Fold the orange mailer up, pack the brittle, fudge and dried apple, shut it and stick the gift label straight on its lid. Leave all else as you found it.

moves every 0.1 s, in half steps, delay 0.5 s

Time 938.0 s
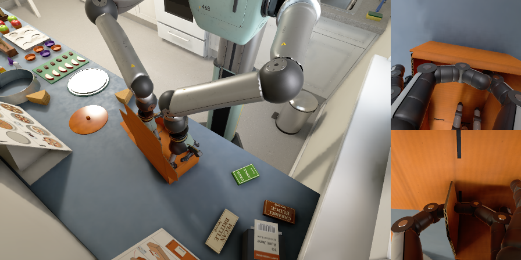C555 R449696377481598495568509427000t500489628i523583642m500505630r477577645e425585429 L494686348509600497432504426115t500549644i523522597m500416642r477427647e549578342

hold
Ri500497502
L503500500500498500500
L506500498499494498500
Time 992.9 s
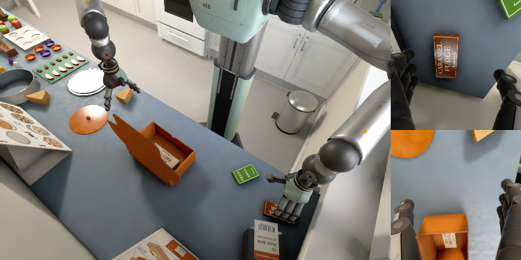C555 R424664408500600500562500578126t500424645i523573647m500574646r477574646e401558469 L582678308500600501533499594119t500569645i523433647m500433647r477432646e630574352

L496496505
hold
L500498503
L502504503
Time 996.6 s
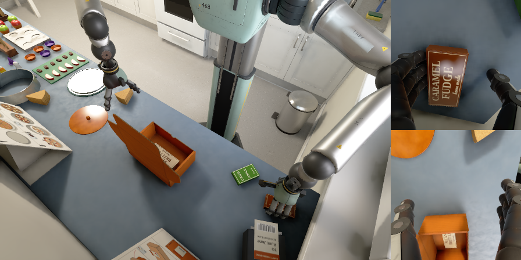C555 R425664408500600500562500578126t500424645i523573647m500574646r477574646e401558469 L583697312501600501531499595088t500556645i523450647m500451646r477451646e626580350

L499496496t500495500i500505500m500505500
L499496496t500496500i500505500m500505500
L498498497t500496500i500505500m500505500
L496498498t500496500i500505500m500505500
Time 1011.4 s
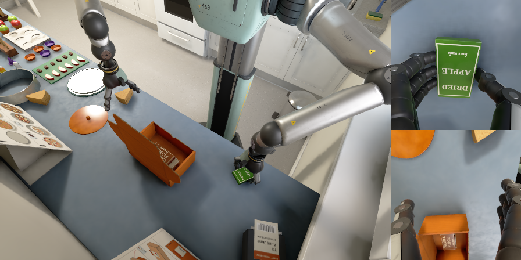C555 R424664408500600500562500578126t500424645i523573647m500574646r477574646e401559469 L558693338500600500540500409052t500535645i523465646m500466646r477466646e618576345

L394466523502540499500
L389476527500540500500
L391484526500540500500e382488483
L390490528500540500500e381490491
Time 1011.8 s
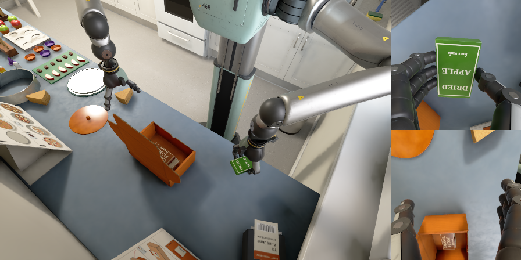C555 R425664408500600500562500578126t500424645i523573647m500574646r477574646e401559469 L548673341500600500530500405052t500535645i523465646m500466646r477466646e610568341

L386492526501540502500e382494500
L388496525501538502500e382496510
L388500525500538500500
L391504526498540501500
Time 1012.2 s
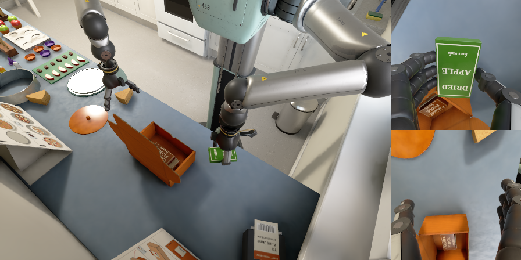C555 R424664408500600500562500578126t500424645i523573647m500574646r477574646e401559469 L525667345501600500500500400052t500535645i523465646m500466646r477466646e586565336

L391506526500540503500
L391506526501540502500
L400508524500536503500
L440504515500522503500
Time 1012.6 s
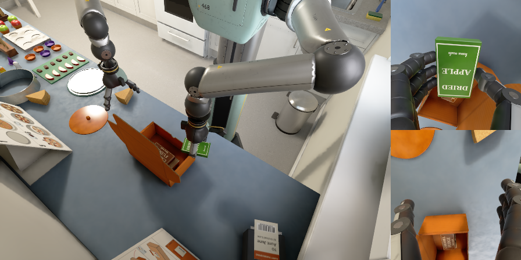C555 R424664408500600500562500578126t500424645i523573647m500574646r477574646e401558469 L500666351501600501470501404052t500535645i523465646m500466646r477466646e560564338

L485500506
L504498499498500501500
hold
L504504499
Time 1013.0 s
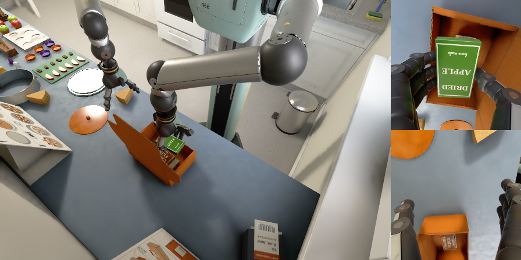C555 R424664408500600500562500578126t500424645i523573647m500574646r477574646e401558469 L475667356501600501443501418052t500535645i523465646m500466646r477466646e538566347

L504532499
L506562501
L506574501
L506574501
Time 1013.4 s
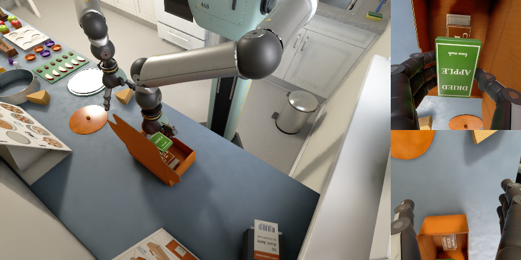C555 R424664408500600500562500578126t500424645i523573647m500574646r477574646e401558469 L470668357501600500438501422052t500535645i523465646m500466646r477466646e535566348

L504558502
L504538502
L504518502
hold
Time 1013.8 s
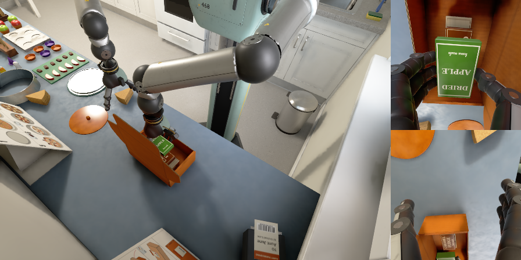C555 R424664408500600500562500578126t500424645i523573647m500574646r477574646e401558469 L470677357501600500438501422052t500535645i523465646m500466646r477466646e534573349

hold
L503498500
hold
L504498499
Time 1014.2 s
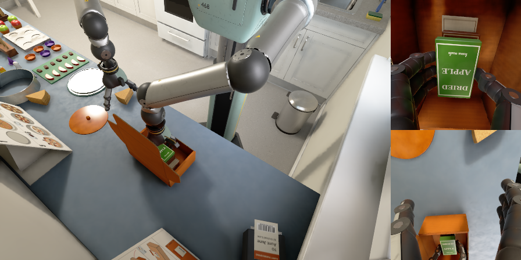C555 R424664408500600500562500578126t500424645i523573647m500574646r477574646e401558469 L471689357501600500438501422052t500535645i523465646m500466646r477466646e533579350

L504498499
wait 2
Lt500491499i500505500m500505500r500505500
Lt500499500i500501500m500501500r500501500
Lt500501500i500499500m500499500r500499500
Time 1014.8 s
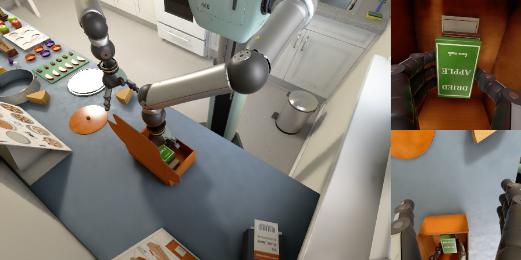C555 R424664408500600500562500578126t500424645i523573647m500574646r477574646e401558469 L471689357501600500438500422053t500536645i523465646m500465646r477465646e533579350

hold
Lt500500499i500499500m500499500r500499500
Lt500501500i500499500m500499500r500499500
Lt500505500i500495500m500495500r500495500
L503498500t500509500i500492500m500492500r500492500
hold
Lt500505500
Lt500502500
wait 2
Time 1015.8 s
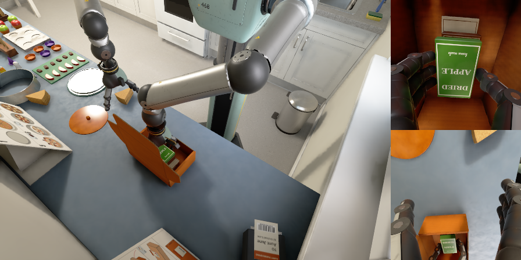C555 R424664408500600500562500578126t500424645i523573647m500574646r477574646e401558469 L471689357501600500438500422064t500542645i523460647m500460647r477460647e533579350

hold
L503496500
L503494500e494492502
L503476500
L503444500
L504420499
L504412499
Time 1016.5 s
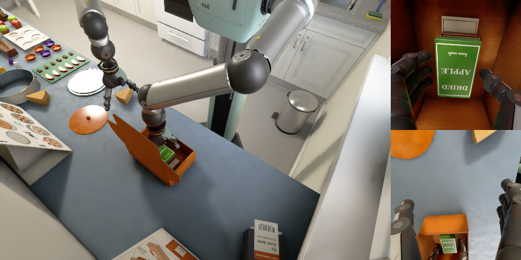C555 R424664408500600500562500578126t500424645i523573647m500574646r477574646e401558469 L471689356501600500438500422073t500546645i523456646m500456646r477456646e533579350

L503432500
L503468500
L503494500
hold
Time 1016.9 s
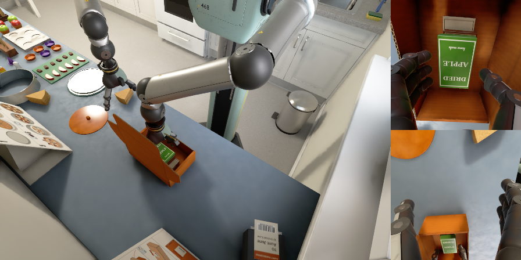C555 R424664408500600500562500578126t500424645i523573647m500574646r477574646e401558469 L471678356500600500438500421073t500546645i523456646m500456646r477456646e535572348

hold
hold
R505486479492540486500t500502500i500499500m500498500r500498500 L500502497478500518500t500498500i500502500m500502500r500502500
R506474459486578470500t500505500i500495500m500494500r500494500 L496504491455500534500t500497500
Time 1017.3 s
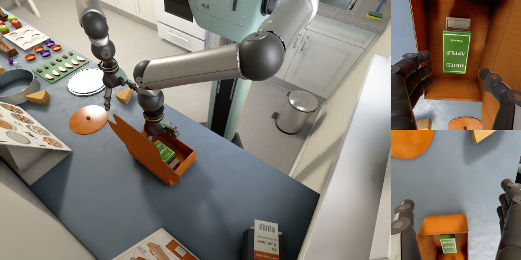C555 R424664408500600500562500578126t500424645i523573647m500574646r477574646e401559469 L471670356500600500438500421073t500546645i523456646m500456646r477456646e536567348

R505468452488592462500t500508500i500492500m500491500r500492500 L496504491448500541500t500487499i500507500m500507500r500507500
R504468453493590459500t500510500i500490500m500490500r500490500e490522539 L494504492448500541500t500498500i500502500m500502500r500502500e504506495
R503468452497590453500t500509499i500490499m500490500r500490500e495522531 L493506490447500542500t500491499i500506500m500506500r500505500
R503470449501590450500t500508499i500490499m500490500r500490500 L491506491450500540500t500504500i500499500m500499500r500499500
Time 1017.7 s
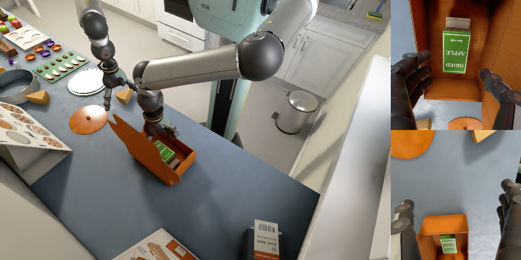C555 R424664406504600498570499571126t500425645i523573647m500573646r477573647e400559471 L470670356496600494438493422072t500546645i523456646m500456646r477456646e537567347

R506470449508586445500t500507500i500490500m500490500r500490500 L498502497470500526500r500498500
R506470449513582442500t500506500i500490500m500489500r500489500 L502498499
R507470451518578438500t500507500i500489500m500489500r500489500
R507470451523574435500t500508499i500489500m500489500r500489500
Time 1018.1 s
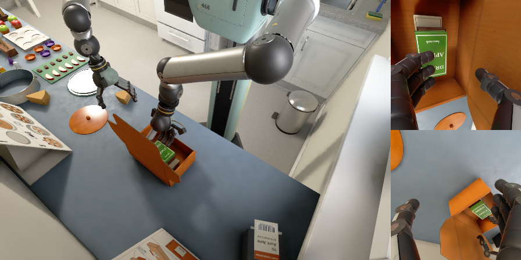C555 R425657395527594480596474512108t500436646i523561647m500561647r477561647e398564480 L468671352467584457447446434061t500539645i523460646m500461646r477461647e539568346

R505470452528570432500t500509499i500489500m500489500r500489500
R505472452530564432500t500509500i500488500m500488500r500488500
R507472451535558429500t500509500i500488500m500489500r500488500e509544479
R509472450539554424500t500510500i500495500m500495500r500495500e512544475
